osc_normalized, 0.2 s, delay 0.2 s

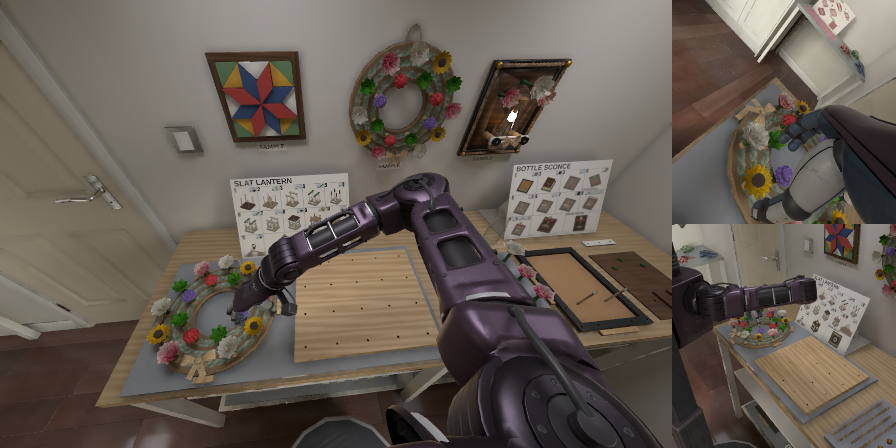R 411 27 194, 1 0 -100, 26 97 1, 60, tips 12 3 104, 20 75 105, 5 76 105, -8 34 55, -18 33 50. Base. Head -26 44. Camera 126 -38 710, 65 -31 -70, -44 -90 0

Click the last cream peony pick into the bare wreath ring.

[-0.030, -0.275, 0.000, 0.000, 0.000, 0.000, -0.49, 0.000, 0.000, 0.000, 0.000, 0.000, 0.000, 0.000, 0.000, 0.000, 0.000, 0.000, 0.000, 0.000, 0.000, 0.000, 0.000, 0.000, 0.000, 0.000, 0.000]
